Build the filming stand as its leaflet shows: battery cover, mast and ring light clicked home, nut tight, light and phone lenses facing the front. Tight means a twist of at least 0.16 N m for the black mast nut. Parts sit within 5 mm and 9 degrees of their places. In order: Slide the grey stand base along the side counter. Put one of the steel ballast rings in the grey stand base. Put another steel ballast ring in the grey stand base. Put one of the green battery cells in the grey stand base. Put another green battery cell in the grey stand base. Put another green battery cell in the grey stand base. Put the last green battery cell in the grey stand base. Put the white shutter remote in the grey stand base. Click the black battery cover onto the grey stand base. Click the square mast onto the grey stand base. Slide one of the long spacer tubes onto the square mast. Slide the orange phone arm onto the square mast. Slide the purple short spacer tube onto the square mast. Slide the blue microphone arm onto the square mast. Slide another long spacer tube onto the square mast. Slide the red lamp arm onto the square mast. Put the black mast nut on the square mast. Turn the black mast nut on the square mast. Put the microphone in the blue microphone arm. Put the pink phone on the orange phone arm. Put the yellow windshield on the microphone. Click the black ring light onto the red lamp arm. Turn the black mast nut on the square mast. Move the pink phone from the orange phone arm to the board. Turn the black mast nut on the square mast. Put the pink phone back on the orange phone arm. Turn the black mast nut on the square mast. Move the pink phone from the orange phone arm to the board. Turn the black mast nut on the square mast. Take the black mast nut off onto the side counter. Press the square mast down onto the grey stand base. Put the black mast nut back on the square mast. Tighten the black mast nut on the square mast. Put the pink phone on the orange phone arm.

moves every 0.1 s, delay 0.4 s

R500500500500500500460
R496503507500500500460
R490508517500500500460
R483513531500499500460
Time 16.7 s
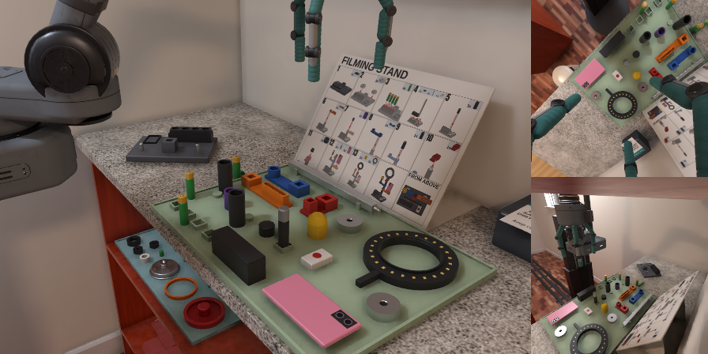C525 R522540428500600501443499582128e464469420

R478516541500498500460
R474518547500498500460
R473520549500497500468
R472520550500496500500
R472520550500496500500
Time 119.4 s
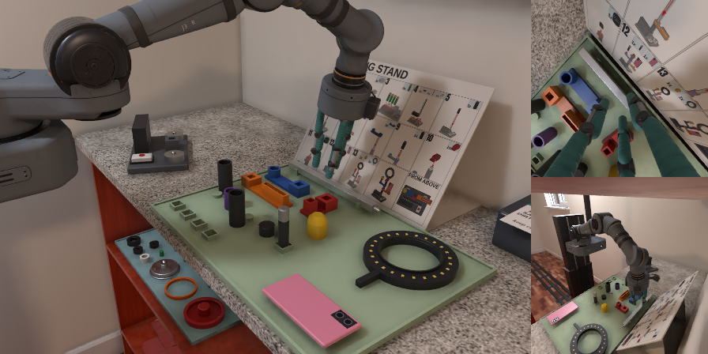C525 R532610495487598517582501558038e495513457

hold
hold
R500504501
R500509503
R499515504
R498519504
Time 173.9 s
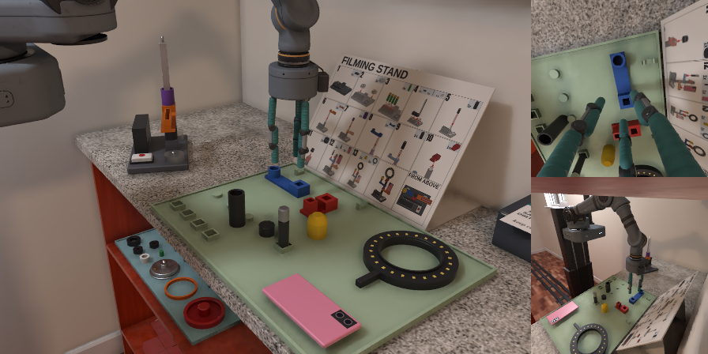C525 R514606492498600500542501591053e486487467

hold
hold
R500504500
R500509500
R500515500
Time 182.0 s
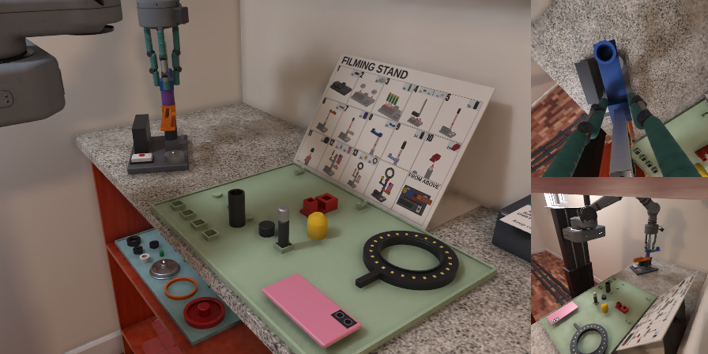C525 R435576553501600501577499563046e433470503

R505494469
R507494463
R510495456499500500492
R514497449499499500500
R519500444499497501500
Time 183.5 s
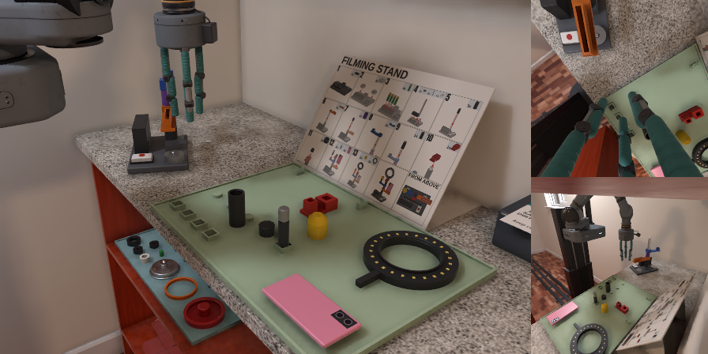C525 R460579491500600501569499572045e451455460

R529530460500497500500e530523481
R521531471e525525488
R512527484e517522497
R505518495e508515501
R501508500
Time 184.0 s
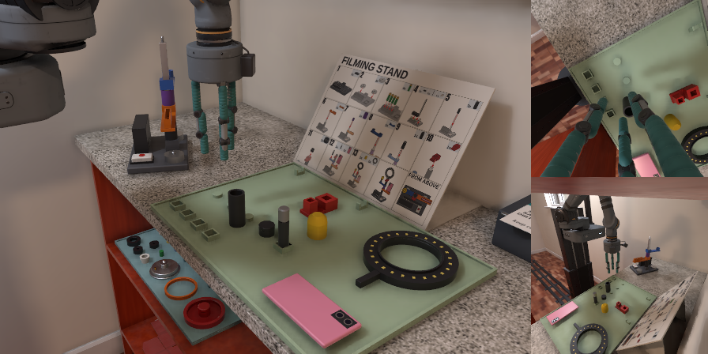C525 R478590465499600500562500578045e467463448

hold
hold
R500500500
R500503500
R500506500
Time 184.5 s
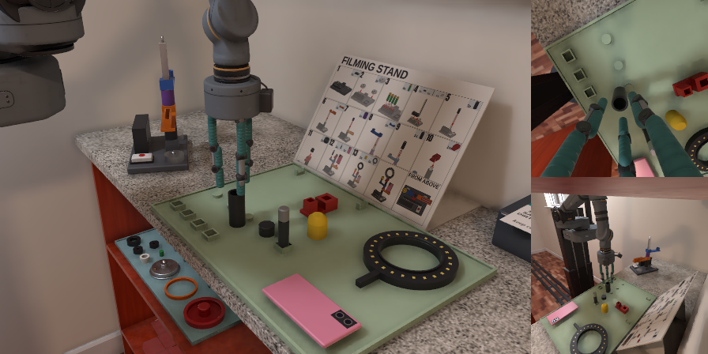C525 R483601459500600501562500579045e472470447

R501511500499500500500
R501516499
R500520500
R500520500
R500517500
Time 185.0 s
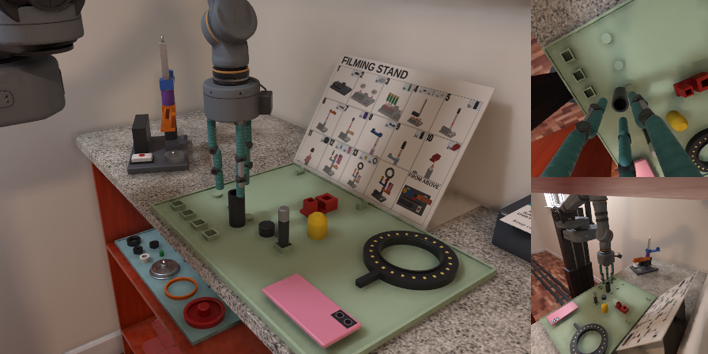C525 R483602459500600501562500579045e473473449

R499512499
R500507500
hold
hold
R500500500500500500479
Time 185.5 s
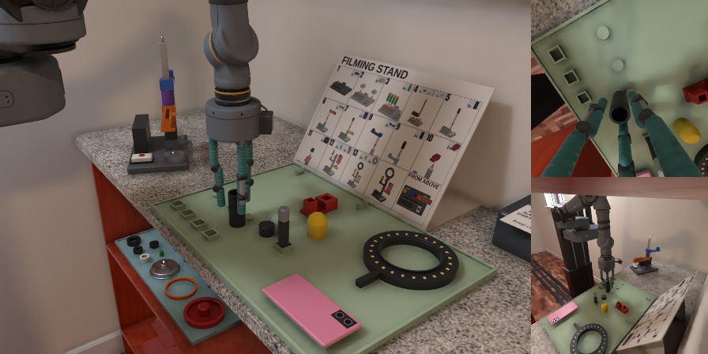C525 R483612459500600499562501579045e476481452

hold
hold
hold
hold
hold
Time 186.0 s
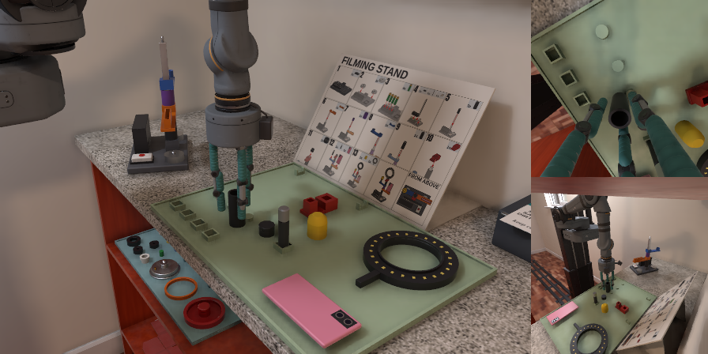C525 R483613459500600500562500579041e477482452

R500499500500500500492
R500496500
R500492500
R500485500
R500481500
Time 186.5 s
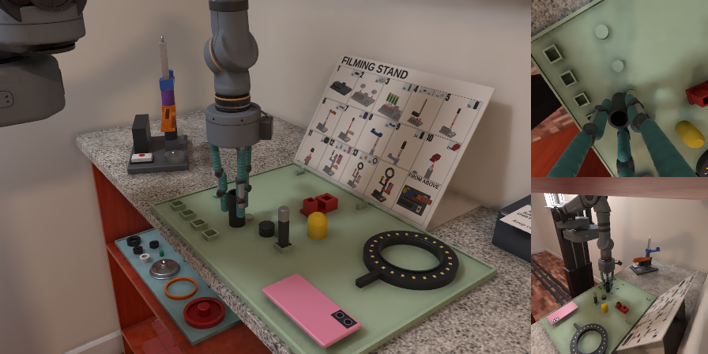C525 R483613459500600500562500579031e476482452

R500483500
R500488500500500500500
R500494500
hold
hold
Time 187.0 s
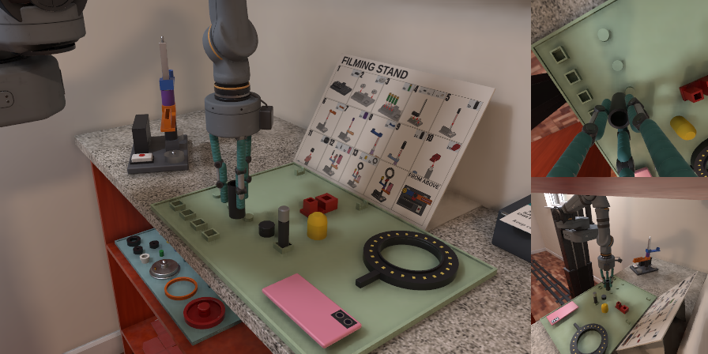C525 R483607459500600500561500579031e474475450

hold
R498487505
R494473512
R488464523500501500500
R482460532500502500500
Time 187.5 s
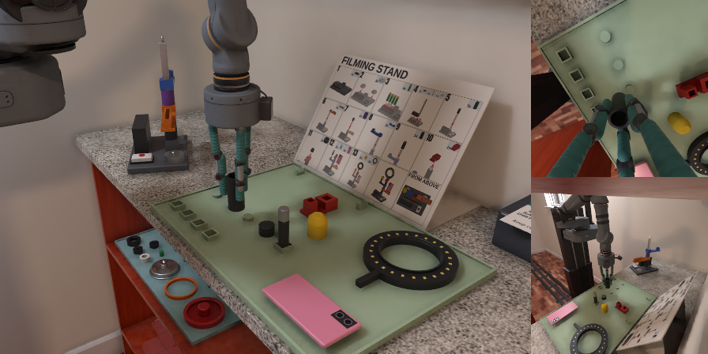C525 R483604459500600500562500579031e474473449

R480458539499503500500
R478459543499503501500
R477461545500503501500
R476462546500503501500
R476463546500504501500
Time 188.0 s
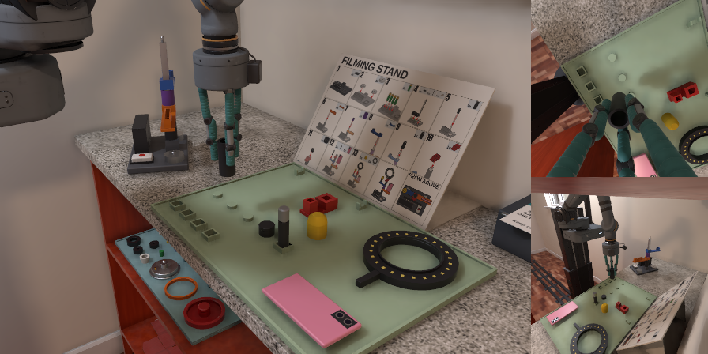C525 R476585472501600500564499577031e462458452

R476464547500504501500
R476465547500504500500
R476465548500504500500
R475465548500504500500
R475466548500504500500
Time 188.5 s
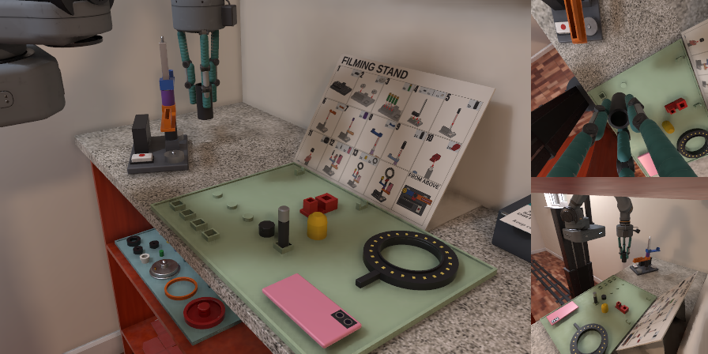C525 R464565496500600500569500573031e449449458

R475468549500504500500
R475468550500504500500
R475470550500504500500
R474472550500504500500
R475478549
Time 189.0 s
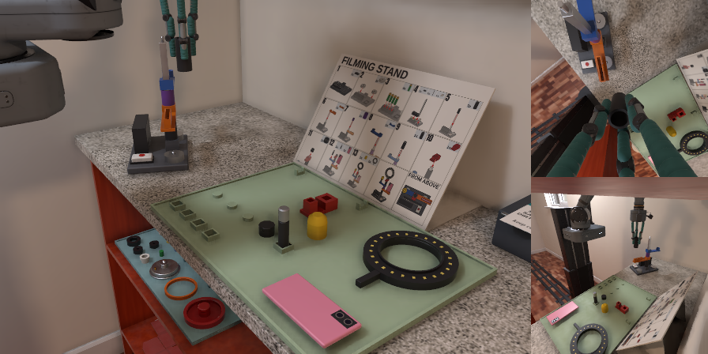C525 R449544524499600500574501567031e441447469

R477486546501502499500e486517538
R483500533e490515528
R491511518501500500500
R497510507
hold
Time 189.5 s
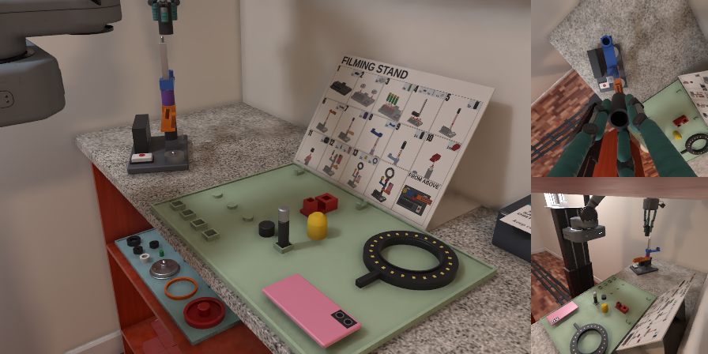C525 R437533547499600499578501563031e433452489

hold
hold
R500506500
R501511500
R501514500
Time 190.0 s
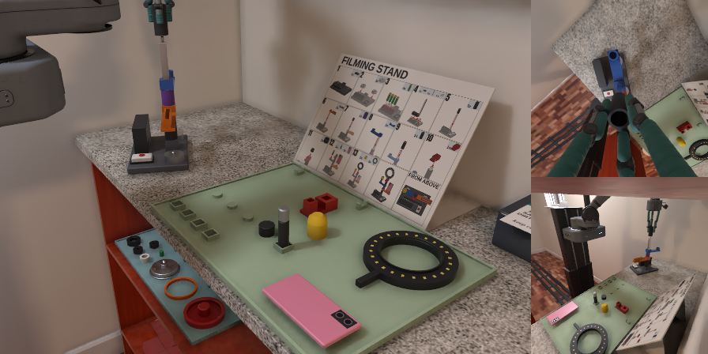C525 R434536551499600500578501563031e432455493

R500513500
R500513501
R500515501
R500524500
R500532500500501500500
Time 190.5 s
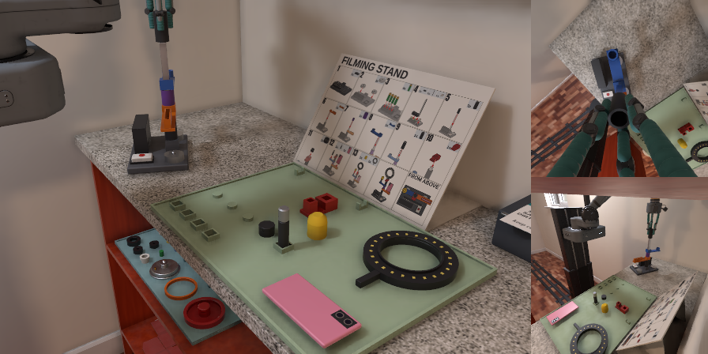C525 R435542551499600500578501563031e432456494

R500535500
R500533500
R500526500
R500517499
R500508499
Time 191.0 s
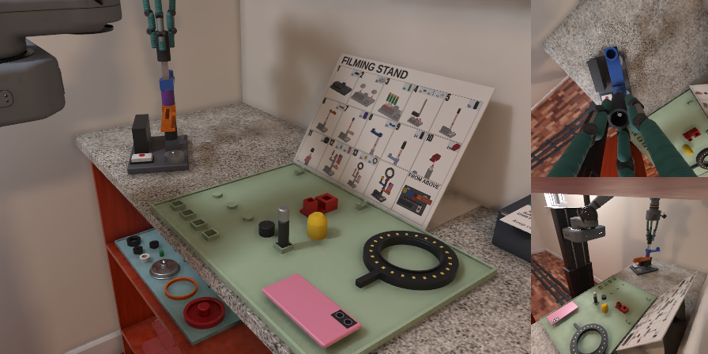C525 R435555552499600499578501562031e433462497

R500502500
hold
hold
R500501500499500500525
hold
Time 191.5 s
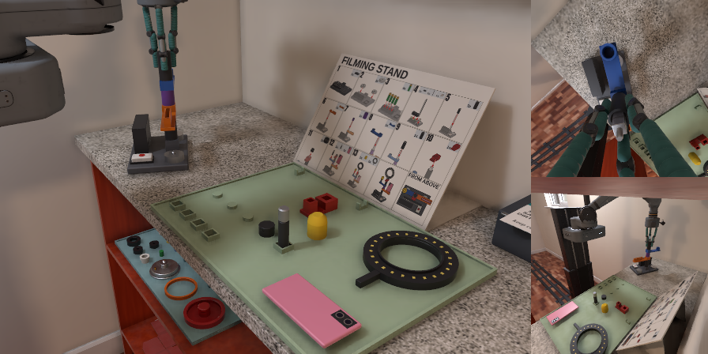C525 R435563551499600500578500562031e433465498

hold
hold
hold
hold
R501498494
R503496482
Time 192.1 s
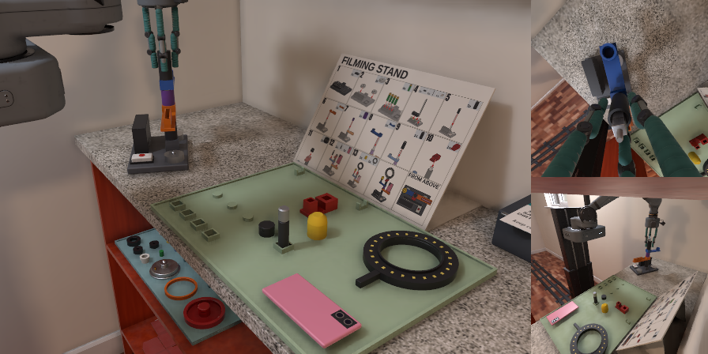C525 R435564551499600499578501562051e433465499

R505495470
R507494463
R515496460500500500497
R526500457
R538506458
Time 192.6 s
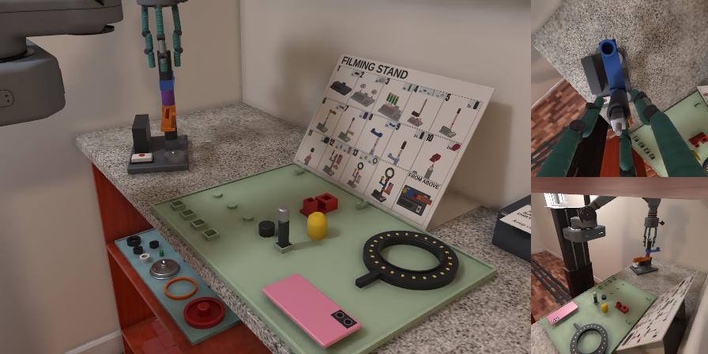C525 R436563547500600499578501562056e434461493

R547511463
R553515468499501500500
R554517472500502500500e530509483
R554518473
R554519473500501500500
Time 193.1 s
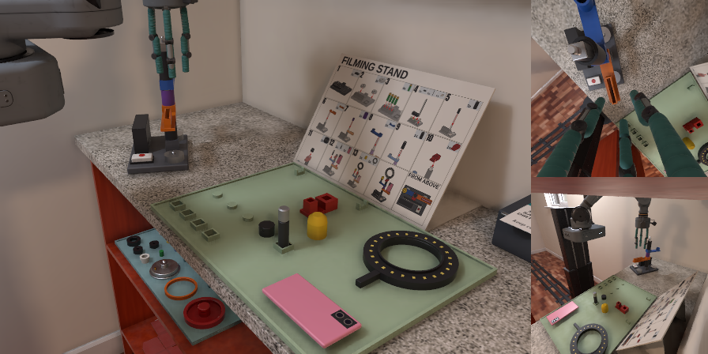C525 R449563525500600500578500563053e443455477

R554520474
R553522473500502499500
R552523472500502499500
R551524471
R550525470500501499500
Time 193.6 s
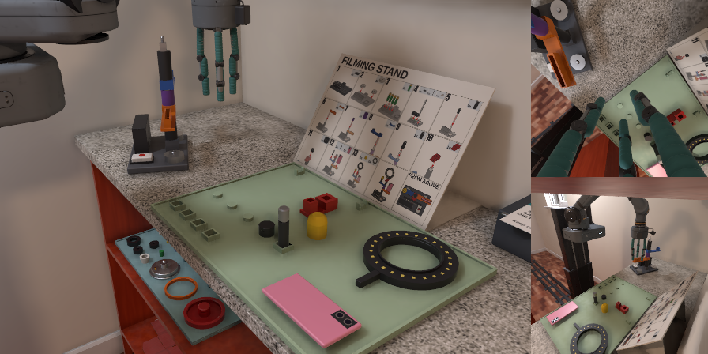C525 R478573509499600500579501561053e461462469

R548526468500502499500
R546528467
R544530466500501499500
R539532467e526531481
R532534470500501499500e522533482
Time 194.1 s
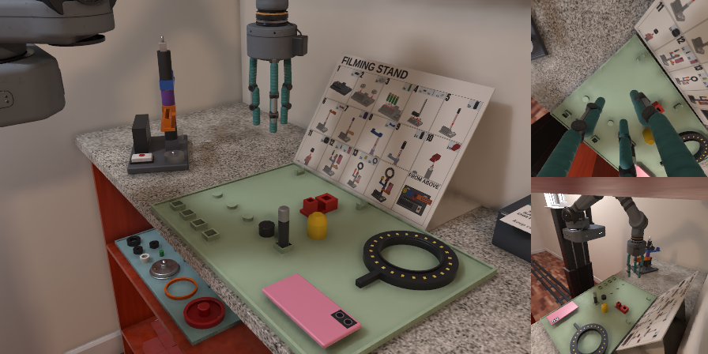C525 R506586494499600500581501559053e479473463

R523533477
R513528487
R505519496
R501508500
R500501501
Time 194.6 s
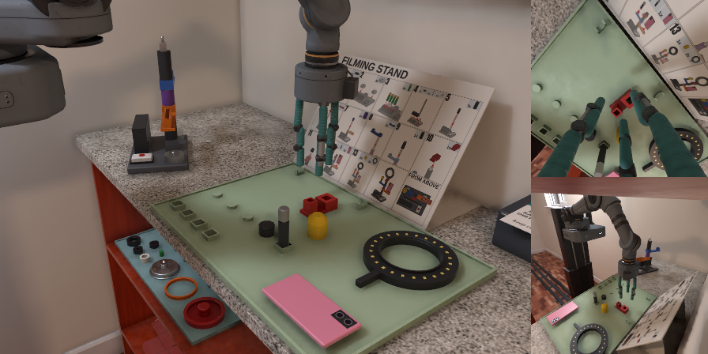C525 R526603476498600499582502557053e493490454

hold
hold
R500504500
R500510500
R500517500
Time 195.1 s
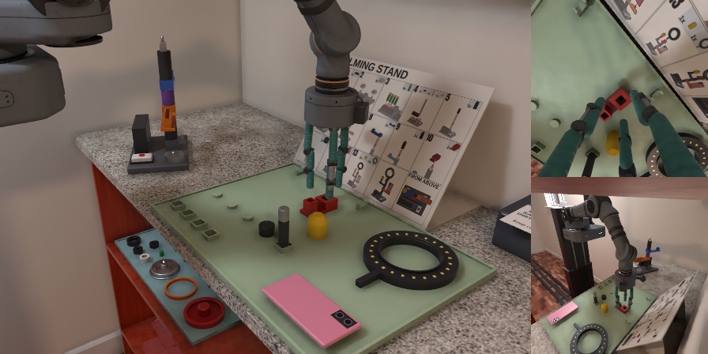C525 R529610474499600500582501557053e494494453

R500521500501500499500
R500518500
R500511500
R499504500500500500500
hold
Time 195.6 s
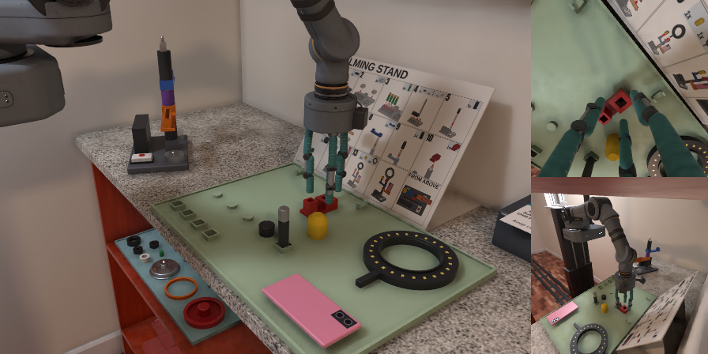C525 R529615474499600500582501557053e495499454

R500500500500500500479
hold
hold
hold
hold
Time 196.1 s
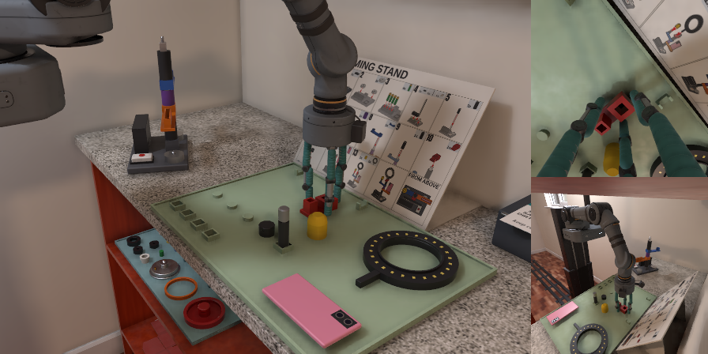C525 R529619474500600500582500557053e496501454

hold
hold
R500496500
R500491500
R500485500
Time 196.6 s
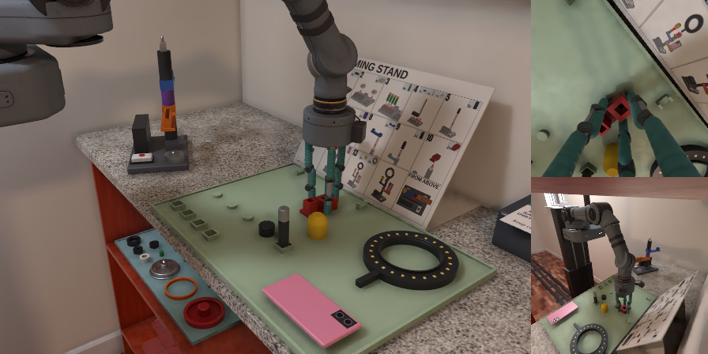C525 R529619474500600500582500557041e496501454

R500481500
R500483500
R500488500
hold
R500498500
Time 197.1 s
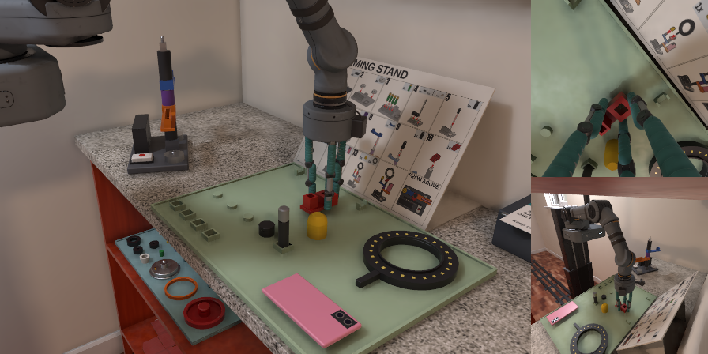C525 R529615474500600501582499557041e495496454

hold
hold
R496488504
R489474509
R478464517500502500500
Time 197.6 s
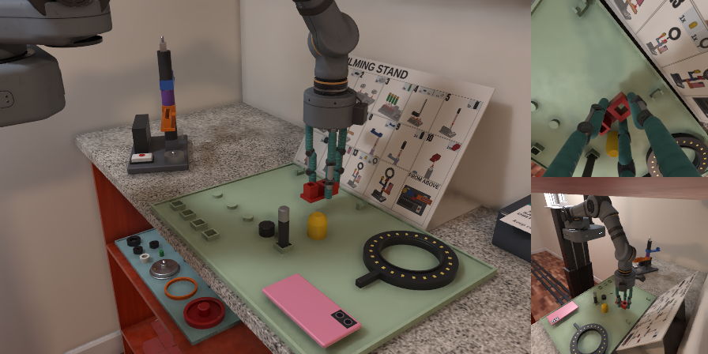C525 R529610474500600500582500557041e494493453

R469461525500504501500
R463461530499505501500
R460463533499505501500e470471516
R459464534499506501500
R458465533500507501500
